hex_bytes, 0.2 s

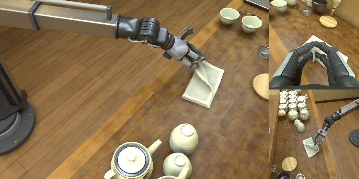R 249 710 696, 80 59 5, 16 -14 -98, 0, tips 18 -3 147, 18 6 149, -18 8 148, -18 -7 148. Camera 791, 1 79 61, 100 -1 0

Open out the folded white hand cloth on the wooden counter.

8097FE7FB7F5811815FF1800800800800800800800800800800800800
